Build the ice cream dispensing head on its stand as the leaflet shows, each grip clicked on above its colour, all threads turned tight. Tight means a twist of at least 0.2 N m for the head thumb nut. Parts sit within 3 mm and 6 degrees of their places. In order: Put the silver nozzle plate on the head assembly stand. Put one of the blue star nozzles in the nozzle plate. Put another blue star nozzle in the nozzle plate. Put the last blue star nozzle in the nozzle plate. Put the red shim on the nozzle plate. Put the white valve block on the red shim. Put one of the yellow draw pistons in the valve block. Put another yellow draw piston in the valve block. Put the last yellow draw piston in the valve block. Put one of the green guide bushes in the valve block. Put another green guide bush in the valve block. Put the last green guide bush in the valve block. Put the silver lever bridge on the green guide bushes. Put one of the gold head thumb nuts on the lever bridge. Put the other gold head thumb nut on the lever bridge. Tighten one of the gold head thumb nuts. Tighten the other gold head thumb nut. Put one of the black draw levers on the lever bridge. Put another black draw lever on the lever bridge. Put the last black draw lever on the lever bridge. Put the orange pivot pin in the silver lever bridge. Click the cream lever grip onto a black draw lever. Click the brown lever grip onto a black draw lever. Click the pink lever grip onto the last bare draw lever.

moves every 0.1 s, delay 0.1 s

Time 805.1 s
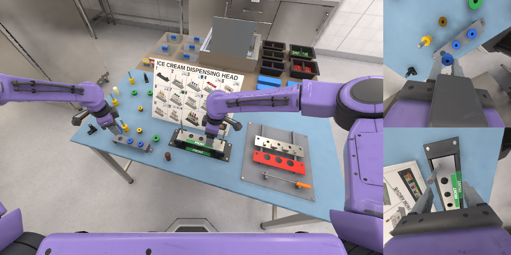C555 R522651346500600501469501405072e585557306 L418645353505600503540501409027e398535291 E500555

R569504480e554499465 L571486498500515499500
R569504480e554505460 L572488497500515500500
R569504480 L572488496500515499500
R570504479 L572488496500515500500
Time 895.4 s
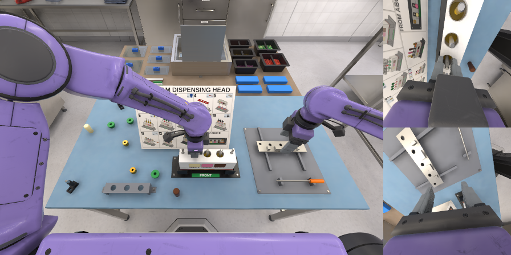C555 R584631327500600500469500405067e628562257 L500641323500600500499500400021e444529299 E500555

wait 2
R492493499500500500489 L500487500
R481487497500501500500 L499474500
R463487495500502500500 L491458502
R447493492500503500500 L480453504499500500535
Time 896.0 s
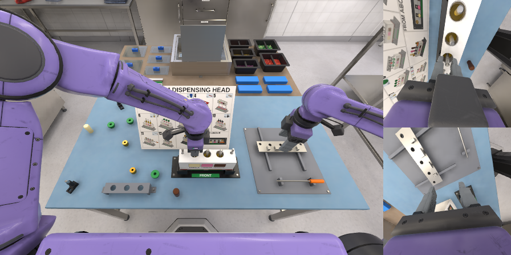C555 R580629326500600500468500405056e627560258 L500637323500600501499501400021e442527297 E500555

R436498492500503500500 L463465509
R430501491500503500500e472467543 L448486513e454494493
R429501491500504500500e466470545 L437505516e452502497
R429502491500504501500 L434514517e453507497
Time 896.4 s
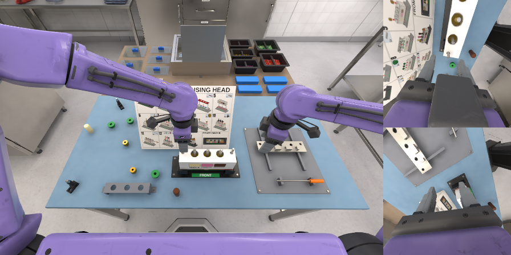C555 R560628324501600500465501406056e621550269 L488627326500600500499500400056e431522293 E500555

R429502491500504501500 L433517516e455509496
R430502490500503501500 L434517516e456511494
R430501490500503501500 L434516516e457512493
R429501490500503501500 L434517516e459515492
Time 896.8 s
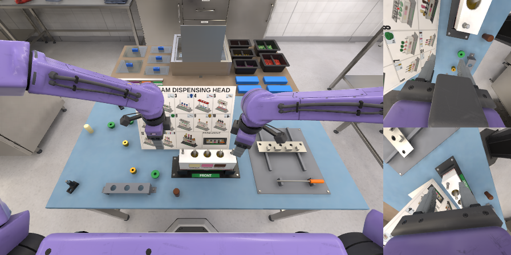C555 R537629321501600500461501408056e607541284 L466632332500600500499500400056e415525292 E500555

R429501491500504501500 L434517517e460516491
R429501491500504501500 L434518518e462518491
R429501491500504501500 L435517520e465520491
R430501491500503501500 L436517521e469522492
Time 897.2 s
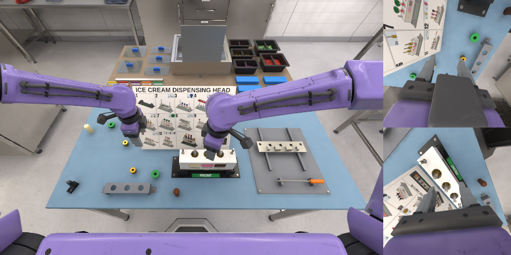C555 R514629318501600500457501410056e588536296 L444638338500600499499499400056e401530289 E500555

R430502491500504501500 L438517524e473523494
R430503491500504501500 L439518527e477525498
R430506491500504501500 L441518532e483526502
R431511492500503501500 L443518536e488528507
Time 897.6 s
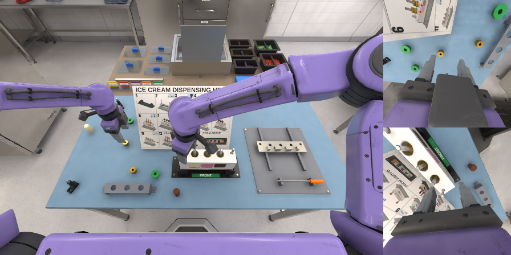C555 R491630316501600500453500412056e566536302 L423643346500600499499499400056e391538287 E500555

R434521492500503501500 L447518542e496530513
R439530493500503501500 L452517547e503532519
R448543494 L456517551e510536525
R458552496500502501500 L461518552
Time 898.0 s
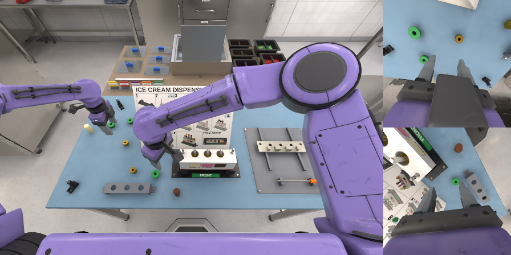C555 R469637313501600499450500413056e545541304 L406649360500600499499499400056e388548291 E500555

R469559497e464546503 L466524548
R479561498501501501500e478554506 L473530540
R488553499e492554508 L483533527
R496542500501501501500e499546507 L493530515
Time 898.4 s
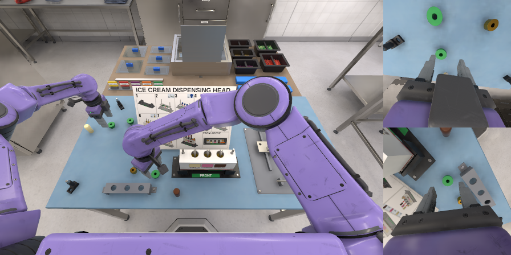C555 R459656311501600499449500414056e531556305 L394658375500600499499499400056e394562300 E500555

R499525501 L500521507
hold
hold
hold
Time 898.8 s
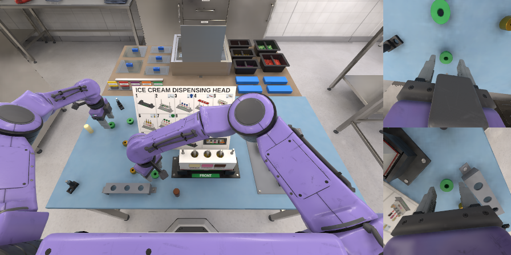C555 R458665311500600500448500414056e530568307 L392665377500600499499499400056e398571303 E500555

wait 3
R501500500 L501499500
hold
R501500500
hold
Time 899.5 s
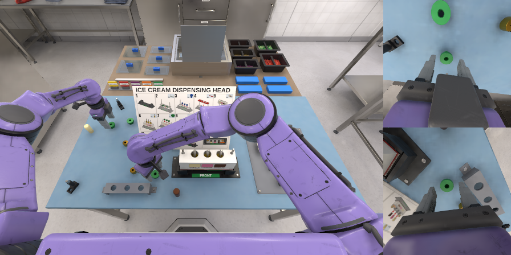C555 R458665312500600500448500414056e531568307 L393665378500600500499500400056e398571304 E500555

hold
R500507501e501510501
R500514501e503519503
R500517500e503521501
R501515500e503517501
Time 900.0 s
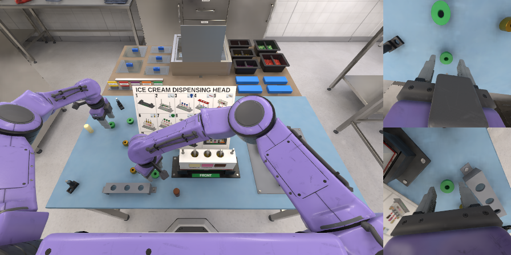C555 R458667312500600500448500414056e531570307 L393664378500600500499500400056e398571304 E500555

R500509500e501509500
Re501505500
L500499500
R500500500500500500460
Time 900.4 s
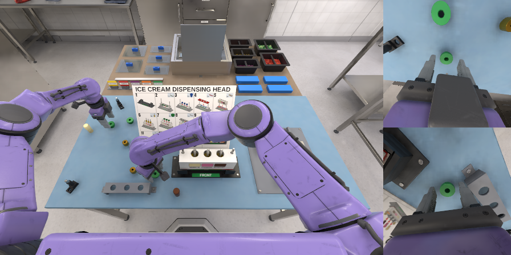C555 R458670312500600500448500414056e531574307 L393664378500600500499500400056e398570303 E500555

R501500500500500500460
R501500500500500500460
R500500500500500500490
R500500500500500500490
R500500500500500500490
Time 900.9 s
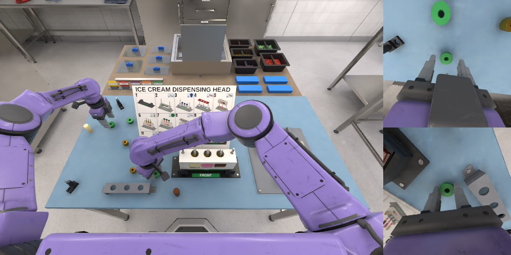C555 R458670312500600500448500415034e531574307 L393664378500600500499500400056e398570303 E500555

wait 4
R500487500
R501473500
R504454500500499500500
R508442500500498500500e518463504
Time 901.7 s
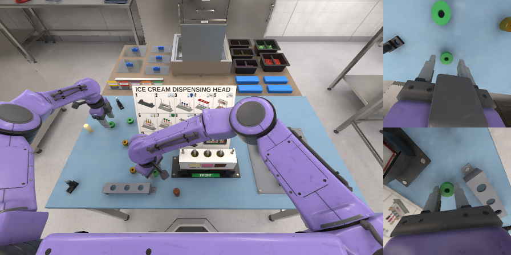C555 R458665312500600500448500415034e532571307 L393664378500600500499500400056e398570303 E500555

R515436502500496500500e526460504
R522435503500495500500e534462504
R533439505500493500500
R541444506500491499500
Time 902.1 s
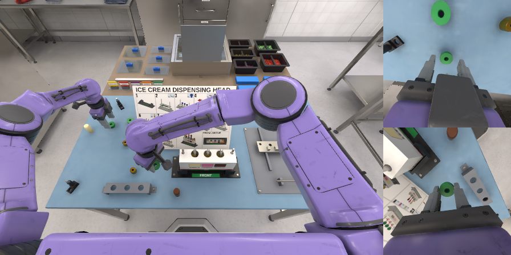C555 R463645313499600501452500412034e540559309 L393664378500600500499500400056e398571304 E500555

R551454508500489499500e555472499
R558462509499487499500e561480497
R564472510499486499500e566489495
R567479511499485499500e569494491
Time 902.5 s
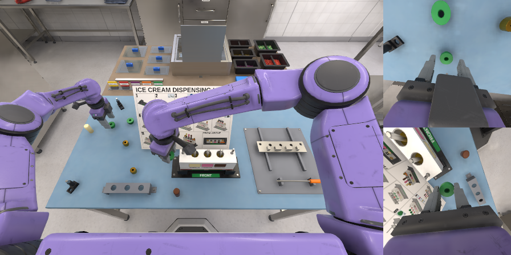C555 R480629315499600501463500407034e557549309 L393665378500600500499500400056e399571304 E500555

R569485511500484499500e568500487
R570487511500484499500e568503482
R570488510500484499500e567505477
R569490510500485499500e563508473
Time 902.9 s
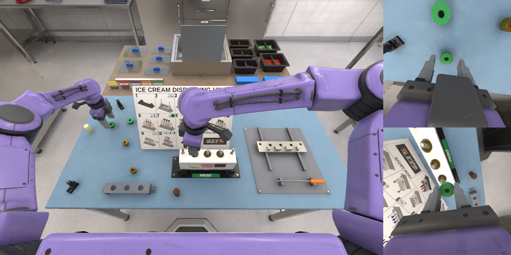C555 R502624319499600501480500402034e580548305 L393664378500600500499500400056e398571303 E500555

R562499509500486499500e555513474
R553510508500488499500
R535521506499492499500
R519525503
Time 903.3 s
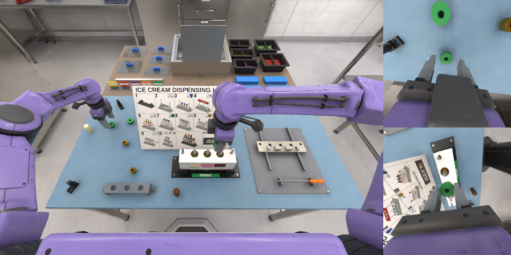C555 R522624322499600501496501400034e599552296 L393664378500600500499500400056e398571304 E500555

R507519501500498499500
hold
hold
R500500500
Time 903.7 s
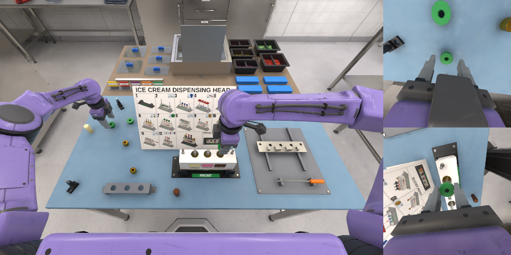C555 R525630322500600500499500400034e603556295 L393665378500600500499500400056e398571303 E500555

hold
hold
R500503501
R500507501499501500500
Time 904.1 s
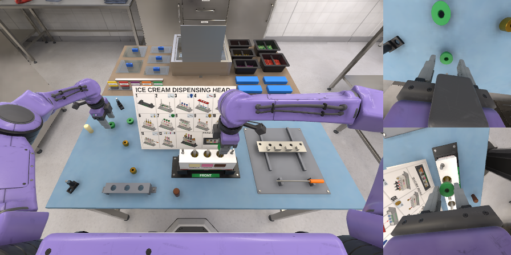C555 R525630322500600500499500400034e602556295 L393664378500600500499500400056e398571303 E500555

R500510500
R500512500
R500518500
R500524500e500515504
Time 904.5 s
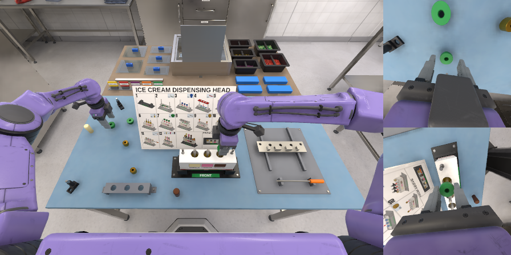C555 R525633322500600499498499400034e602557296 L393664378500600500499500400056e398571304 E500555

R500526500
R500523500
R500517500
R500512500
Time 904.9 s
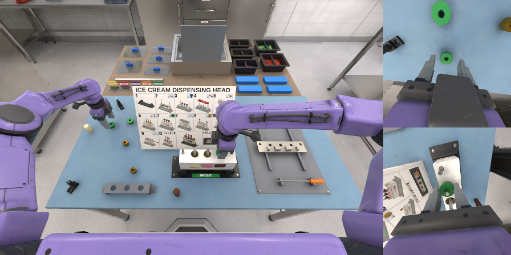C555 R525641323500600499498499400034e601561297 L393664378500600500499500400056e398571303 E500555

R500511499
R500513499
R500515499
R501515500
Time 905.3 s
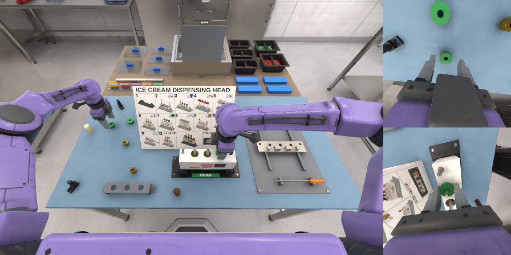C555 R525643323500600500498500400034e601562298 L393664378500600500499500400056e398571304 E500555

R501514500
hold
hold
R501514500499499500500
hold
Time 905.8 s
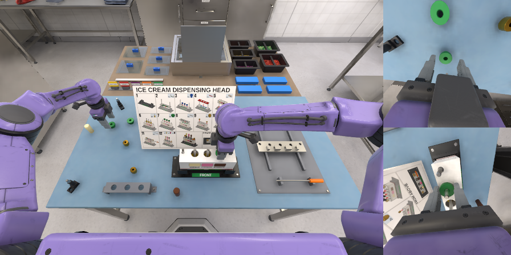C555 R525643324500600501497501400034e601563299 L393664378500600500499500400056e398571305 E500555

hold
hold
R501507499 L499509504
R501502499499499500513 L498517505
R501501499 L498520504
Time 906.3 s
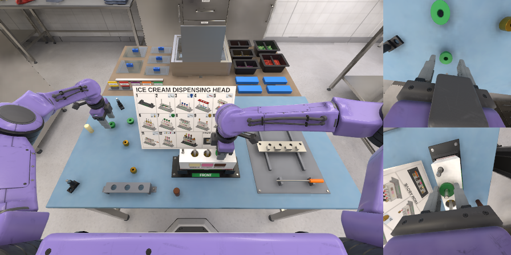C555 R525643323500600501497501400035e601563299 L393665378500600500499500400056e399571304 E500555

R501501498 L499516502
L500508500
hold
hold
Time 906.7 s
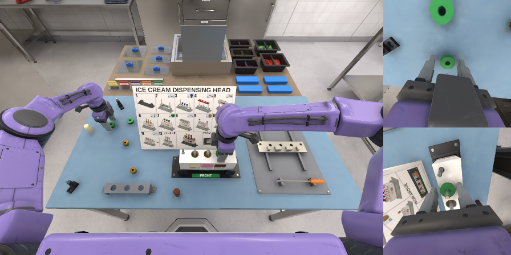C555 R525643323500600500498500400047e601562298 L392670378500600500499500400056e401576305 E500555

hold
L500501500500500500460
L500500500500500500460
L500500500500500500460
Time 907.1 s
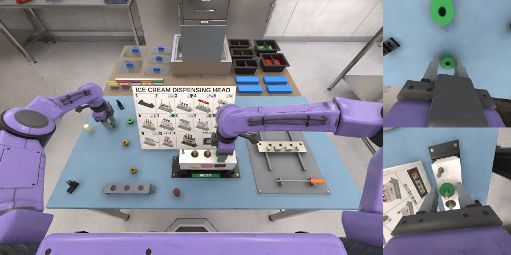C555 R525643322500600500498500400047e601562298 L392671379500600500499500400034e401577305 E500555

hold
hold
hold
L500500499
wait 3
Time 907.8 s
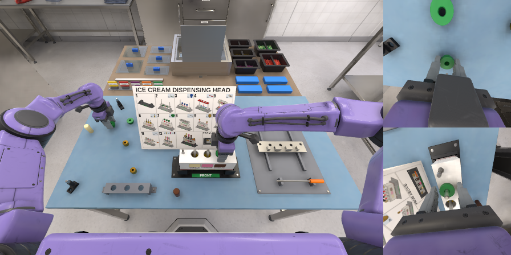C555 R525643322500600500498500400047e601562298 L392671379500600500499500400034e401577305 E500555

hold
hold
hold
L499500500
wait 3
R500487500e502498498 L501488499
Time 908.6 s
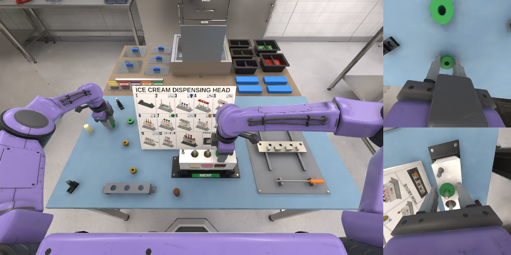C555 R525643322500600500498500400047e601562298 L392671379500600500499500400034e401577305 E500555

R501473500 L503475497
R507456502 L509460489
R516450504500500500525 L517455477
R534464508e527490474 L527460463
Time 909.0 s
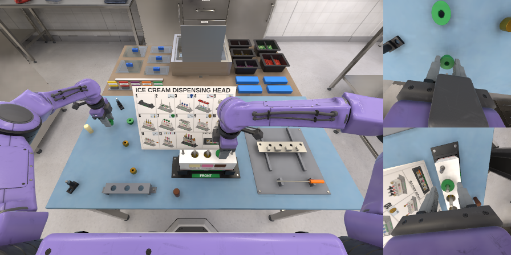C555 R526634323500600500498500400049e602560296 L394663377500600500499500400034e398570303 E500555

R551486513e534505468 L535469454e476451471
R562507516e538518465 L542477450
R567518518 L547480451
R567522518 L550481454
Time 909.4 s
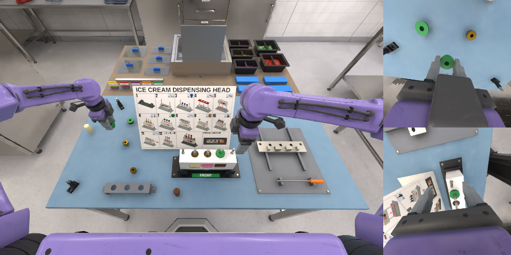C555 R542629327499600500498500400072e612559287 L405652363500600501499501400034e390553295 E500555

R566523518 L552482457
R566522518 L554482461e509471491
R566522518 L557481464e514473495
R566523518500499500500 L560481469e519475499
